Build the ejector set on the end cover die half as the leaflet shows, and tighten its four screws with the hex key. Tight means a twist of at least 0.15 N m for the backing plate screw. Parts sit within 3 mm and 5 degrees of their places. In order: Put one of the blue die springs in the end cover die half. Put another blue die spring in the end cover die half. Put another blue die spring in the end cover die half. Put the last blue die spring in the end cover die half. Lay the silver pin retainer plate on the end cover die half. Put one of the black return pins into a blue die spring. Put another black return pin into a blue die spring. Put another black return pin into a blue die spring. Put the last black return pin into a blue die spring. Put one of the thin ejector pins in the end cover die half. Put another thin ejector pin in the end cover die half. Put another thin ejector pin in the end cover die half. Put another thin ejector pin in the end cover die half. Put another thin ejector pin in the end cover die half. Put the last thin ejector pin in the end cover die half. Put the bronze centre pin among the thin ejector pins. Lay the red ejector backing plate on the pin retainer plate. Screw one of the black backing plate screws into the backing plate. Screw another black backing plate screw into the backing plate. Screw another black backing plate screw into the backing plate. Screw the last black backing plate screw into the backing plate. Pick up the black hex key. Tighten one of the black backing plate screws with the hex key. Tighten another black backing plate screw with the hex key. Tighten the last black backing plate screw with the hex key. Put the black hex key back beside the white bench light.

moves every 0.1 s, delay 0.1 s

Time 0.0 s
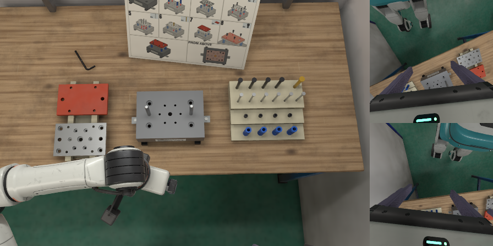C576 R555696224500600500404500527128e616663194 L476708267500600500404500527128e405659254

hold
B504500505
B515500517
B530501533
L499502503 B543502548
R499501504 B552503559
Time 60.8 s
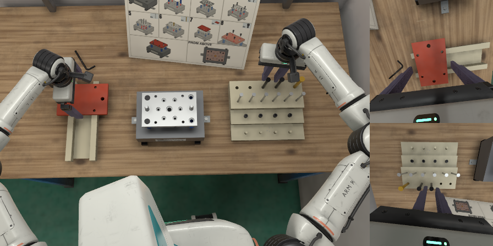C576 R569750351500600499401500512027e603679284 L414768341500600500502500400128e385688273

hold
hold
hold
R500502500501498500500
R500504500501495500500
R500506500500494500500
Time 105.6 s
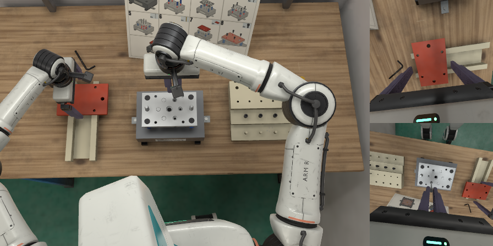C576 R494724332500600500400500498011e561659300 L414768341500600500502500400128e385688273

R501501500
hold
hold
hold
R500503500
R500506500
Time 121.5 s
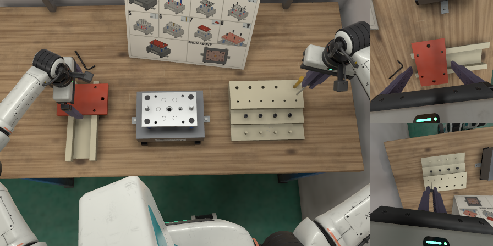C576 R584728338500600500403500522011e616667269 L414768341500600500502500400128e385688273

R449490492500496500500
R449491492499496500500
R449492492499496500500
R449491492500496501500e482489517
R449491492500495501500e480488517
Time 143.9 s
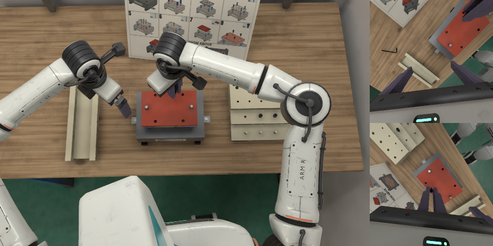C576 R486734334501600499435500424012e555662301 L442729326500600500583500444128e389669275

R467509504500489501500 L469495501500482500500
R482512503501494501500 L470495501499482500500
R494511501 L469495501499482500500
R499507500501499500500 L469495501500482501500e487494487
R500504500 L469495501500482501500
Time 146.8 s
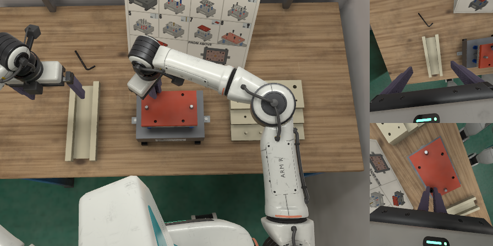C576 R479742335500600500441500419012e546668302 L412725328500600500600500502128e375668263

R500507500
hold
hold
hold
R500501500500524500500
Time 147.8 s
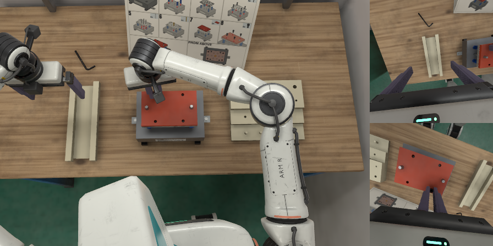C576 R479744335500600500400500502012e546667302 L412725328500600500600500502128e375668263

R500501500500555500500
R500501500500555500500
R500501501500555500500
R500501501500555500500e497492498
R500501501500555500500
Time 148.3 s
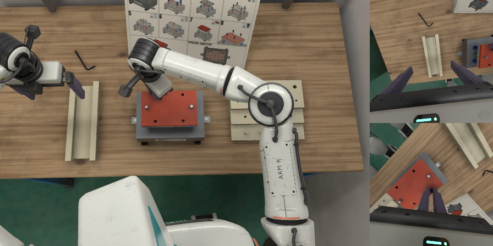C576 R479744335500600500451500587012e544663301 L412725328500600500600500502128e375668263

R500501501500555500500 L500500501
R500501501500555500500
R500501501500556500500
R500501501500556499500
R500501501500555499500e496491496
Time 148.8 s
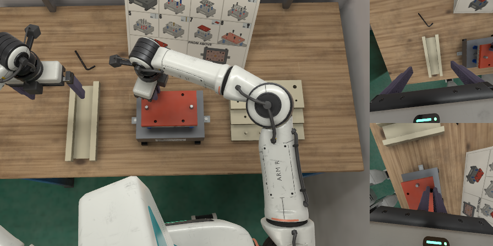C576 R479744335500600499559500581012e543660300 L412725328500600500600500502128e376668263

R500501501501555500500
R500501501501555500500
R501501501500555500500
R501501501500555500500
R501501501500555499500e493489495
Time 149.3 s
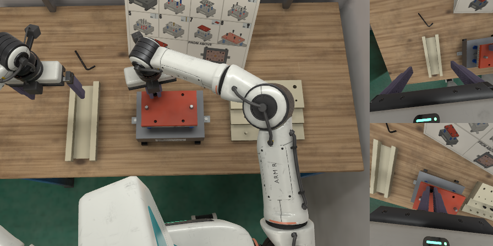C576 R479744335500600500600500500012e541656299 L412725328500600500600500502128e376668263

R501501501500555499500
R501501501501555499500
R501501500501555500500
R501501500500555500500e499497498
R501501500500555499500
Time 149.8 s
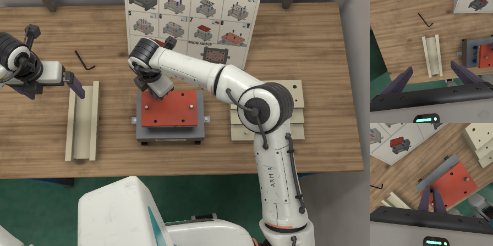C576 R479744335499600500551500414012e538651296 L412725328500600500600500502128e375668263

R501500500500555499500
R501500500500551499506
R501500500500534500500
R500500500500511500500
R500500500500481500500
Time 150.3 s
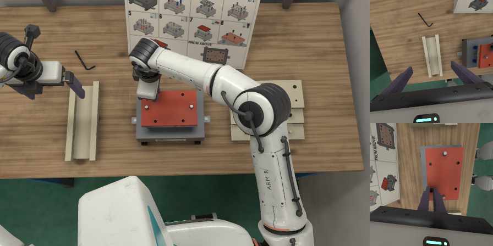C576 R479744335500600500483500402012e536648295 L412725328500600500600500502128e376668263

R500500500500457500500
R500500500500446500500
R500500500500444500500
R500500500500445500500
R500501500500445500500
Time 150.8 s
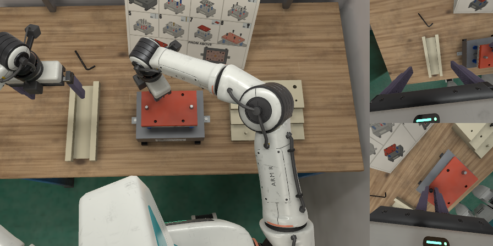C576 R479744335500600500569500428018e540653298 L412725328500600500600500502128e376668263

R500500500500445500500
R500500500500445500500
R500500500500445500500
R499500500500445501500
R499500500500445501500
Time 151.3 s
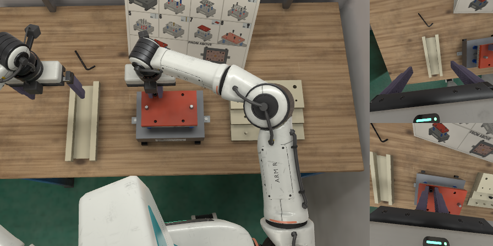C576 R479744335500600500597500523018e543658300 L412725328500600500600500502128e376668263

R500500500500445500500e502505502
R500500500500445500500
R500500500500445500500
R500501500500445500500
R500500500500445500500
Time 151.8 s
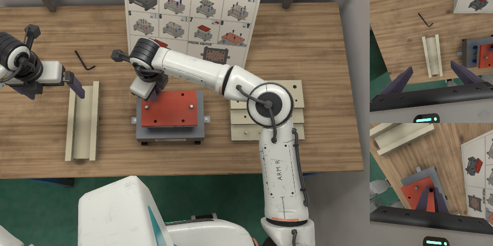C576 R479744335500600500520500598018e544662301 L412725328500600500600500502128e375668263

R500500500500445500500
R500500500500445500500
R500501500500445500500e501504501
R500500500500445500500
R500500500500445500500
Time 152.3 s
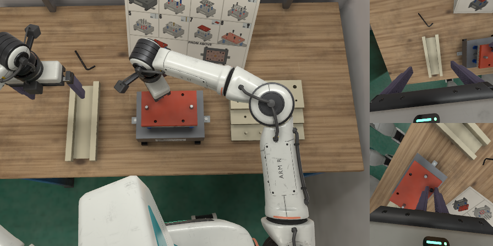C576 R479744335500600500433500574018e545665302 L412725328500600500600500502128e375668263

R500500500500445500500
R500500500500445500500
R500500500500445500500
R499500500500445500500
R500500500500445499500
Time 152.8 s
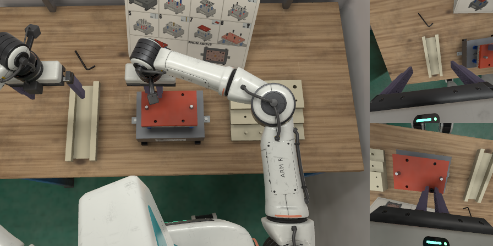C576 R479744335499600500402499480018e546669302 L412725328500600500600500502128e375668263

R500500500500445499500e498502500
R500500500500448500500
R500500500500468500500
R500500500500489500500
hold
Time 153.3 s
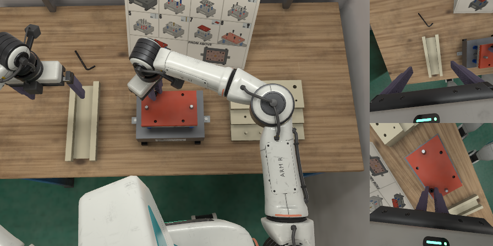C576 R479744335500600500438500421018e546670302 L412725328500600500600500502128e376668263

hold
R500500500500503500492
R500500500500509500500
R500500500500527500500
R500500500500545500500
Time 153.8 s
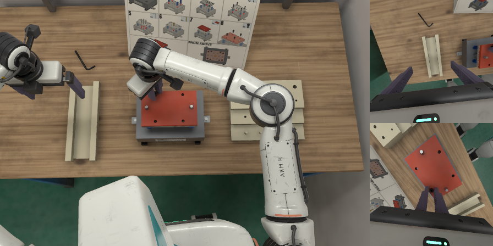C576 R479744335500600500418500442014e546670302 L412725328500600500600500502128e376668263

R500500500500553500500
R500500501500554500497e498494499
R500500501500554500500
R500500500500555500497
R500500500500555500497
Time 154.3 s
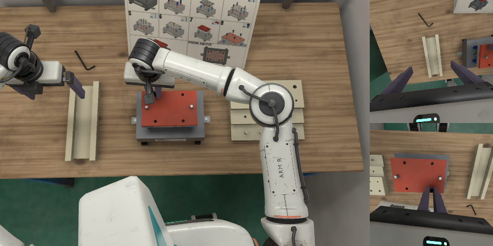C576 R479744335500600500405500530012e545667302 L412725328500600500600500502128e376668263

R500500500500554500500
R500500500500554500500e499492498
R500500500500554500500
R500500500500555500500
R500500500500555500500
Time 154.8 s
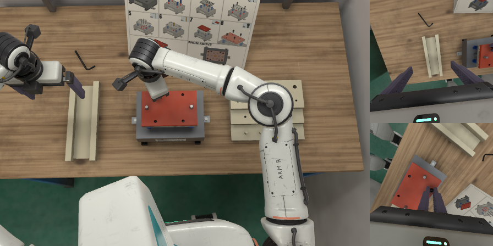C576 R479744335500600499476501597012e545664301 L412725328500600500600500502128e376668263

R500500501500554500500
R500500501500554500500
R500500501501555500500e497491498
R500500500501555499500
R500500500500554500500
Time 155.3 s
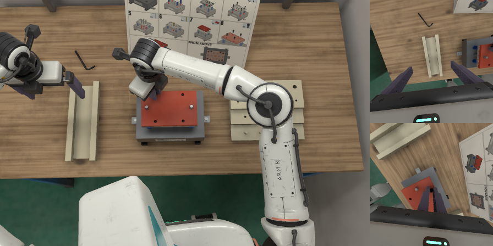C576 R479744335500600500571500571012e543660300 L412725328500600500600500502128e376668263

R500500500500554500500
R500500501500555500500
R500500501500555500500e494489496
R500500500500554500500
R500500500500554499500
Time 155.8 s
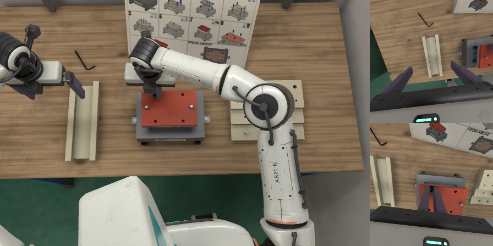C576 R479744335499600500597500476012e541656299 L412725328500600500600500502128e376668263

R500500500500554499500
R500500500500555499500
R500500500501555500500
R500500500501554500500
R500500500500554500500
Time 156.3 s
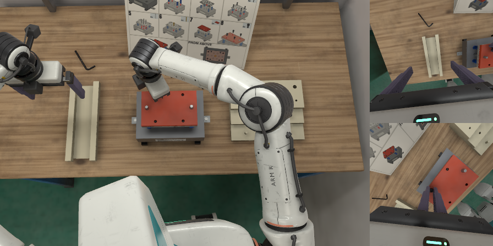C576 R479744335500600500530500405012e539651297 L412725328500600500600500502128e376668263

R500500500499551500506
R500500500500534500500
R500500500500511499500
R500500500500481499500
R500501500500457500500
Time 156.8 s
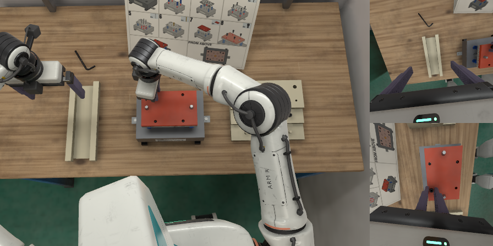C576 R479744335500600500501500400018e537650296 L412725328500600500600500502128e376668263

R501501500500446500500
R500500500500444500500
R500500500500445500500
R500500501500445500500
R500500500500445500500e504506503
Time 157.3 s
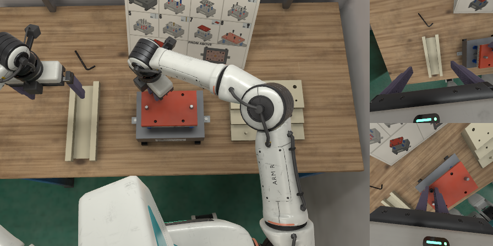C576 R479744335500600500581500442018e541655298 L412725328500600500600500502128e376668263

R500500500500445500500
R500500500500445500500
R500500500500445500500
R500500500500445500500
R500500500500445500500
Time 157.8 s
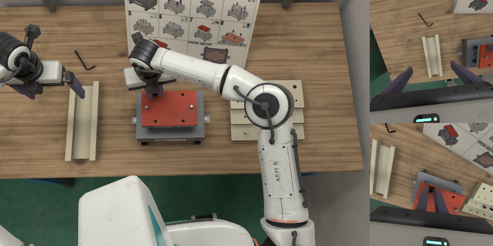C576 R479744335500600500591500541018e543659300 L412725328500600500600500502128e375667263

R500500500500445500500
R500500500500445500500
R500500500500445500500e501506502
R500501500499445500500
R500500500500445500500
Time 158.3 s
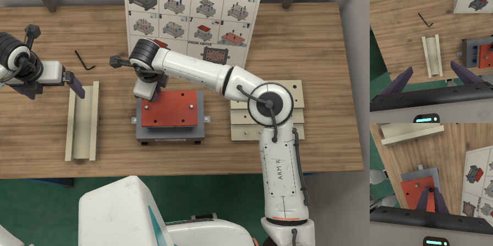C576 R479744335500600500512500599018e544663301 L412725328500600500600500502128e375668263

R500500500500445500500
R500500500500445500500
R500500500500445500500e500503501
R500500500500445500500
R500500500500445500500
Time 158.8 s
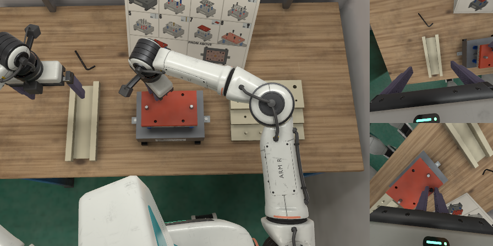C576 R479744335500600500420500560018e546666302 L412725328500600500600500502128e376668263

R500501500500445500500
R500500500500445500500
R500500500500445500500
R500500500500445499500
R500500500500445499500
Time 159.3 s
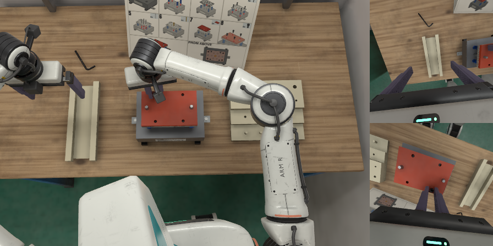C576 R479744335500600500407500462018e546669302 L412725328500600500600500502128e376668263

R500500500500448500500e500500500
R500500500500468500500
R500500500500489500500
hold
R500500500
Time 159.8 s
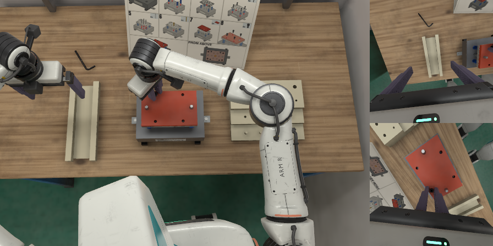C576 R479744335500600500437500423018e546670302 L412725328500600500600500502128e376667263

R500500500500501500491
R500500500500503500500
R500500500500509500500
R500500500500526500500
R500500501500544500500
R500500501500553500500
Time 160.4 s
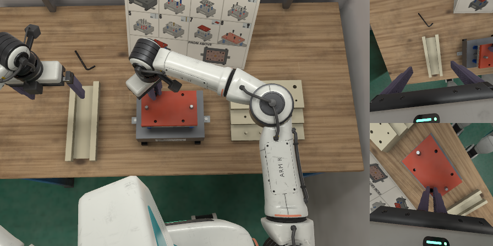C576 R479744335500600499412500452012e546669302 L412725328500600500600500502128e375667263

R500500501500555500500
R500500501500554500500
R500500500501554500500
R500500501501554499500e498492498
R500500501500554500500
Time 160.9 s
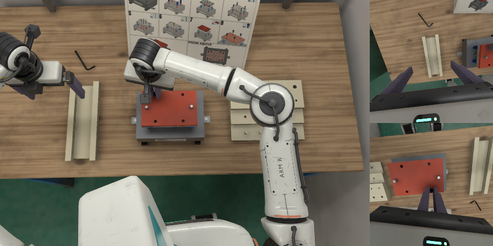C576 R479744335500600500413500550012e545667302 L412725328500600500600500502128e375668263

R500500500500555500500
R500500500500555500500
R500500500500554500500
R500500501500554500500
R500500501500554500500e497492498
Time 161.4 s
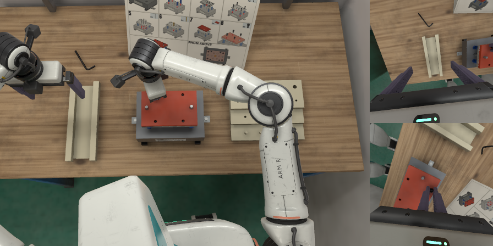C576 R479744335500600499497501600012e545664301 L412725328500600500600500502128e376668263

R500500500501554500500
R500500500501554500500
R500500500500555500500
R500500500500555500500
R500500500500554500500
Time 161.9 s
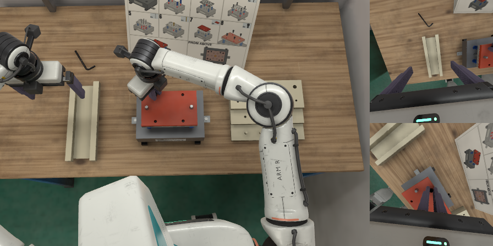C576 R479744335500600500578500562012e544660300 L412725328500600500600500502128e376668263

R500500500500554500500e495490497
R500500500500554500500
R500500500500554499500
R500500500500554499500
R500500500500554500500
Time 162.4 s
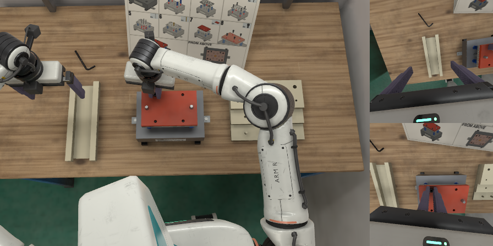C576 R479744335500600500594500466012e541656299 L412725328500600500600500502128e376667263

R500500500500554500500
R500500500500554500500
R500500500500555500500e491488494
R500500500500555499500
R500500500500551499515
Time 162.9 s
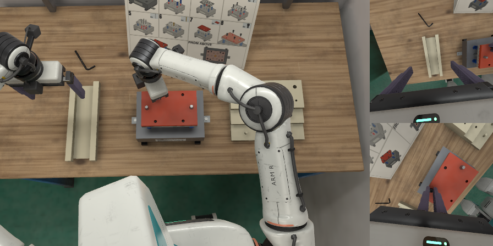C576 R479745335500600500520500402012e537651296 L412725328500600500600500502128e376668263

R500500500500533500506
R500500500500510500500
R500500500500481500500
R500500500500457500500
R501500500500447500500
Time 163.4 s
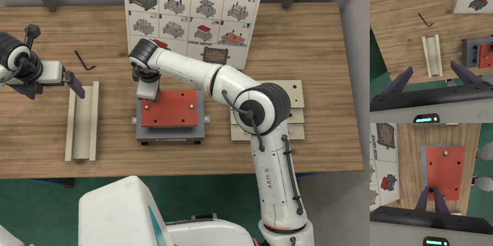C576 R479745335500600500512500401018e538651296 L412725328500600500600500502128e376668263

R500500501500445500500
R500500500500445500500
R500500500500445500500
R500500500500445500500
R500500500500445500500
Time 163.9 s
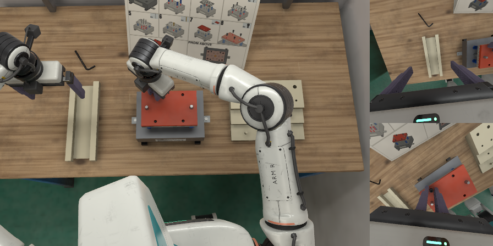C576 R479744335500600500591500459018e541656299 L412725328500600500600500502128e376668263

R500500500500445500500
R500500500500445500500
R500500500500445501500
R500500500500445501500
R500501500500445500500e502504501
